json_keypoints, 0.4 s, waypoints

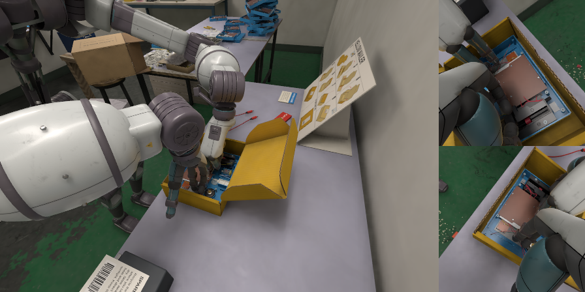R 671 -189 71, 0 -50 -87, 0 87 -50, 119, tips 21 -12 152, 30 129 154, 6 129 155. L 686 5 31, 0 31 -95, 2 95 31, 7, tips 24 -38 133, 26 -78 136, 8 -54 93. Base. Camera 878 -413 533, -29 66 -70, 93 36 -5
{"right": {"points": [671.4, -128.6, 174.7, 670.6, -248.8, 105.5, 671.0, -128.4, 36.0], "thumb": [21.1, -12.4, 151.8], "index": [30.1, 129.2, 153.7], "middle": [5.6, 128.8, 154.5]}, "left": {"points": [685.9, -32.2, 144.9, 686.3, 17.7, 35.0, 685.7, -8.1, 26.6], "thumb": [24.0, -38.4, 133.2], "index": [26.2, -77.8, 135.5], "middle": [8.2, -54.2, 92.8]}, "base": [0.0, 0.0, 0.000]}

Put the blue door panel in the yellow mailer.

{"right": {"points": [669.4, -134.9, 173.3, 667.5, -255.0, 103.9, 668.9, -134.5, 34.6], "thumb": [21.1, -12.6, 151.8], "index": [30.2, 129.4, 153.9], "middle": [5.7, 129.1, 154.5]}, "left": {"points": [682.2, -44.0, 139.1, 682.3, 7.5, 29.9, 681.9, -19.1, 20.9], "thumb": [24.3, -38.0, 133.2], "index": [25.9, -79.9, 136.5], "middle": [8.2, -54.2, 93.2]}}
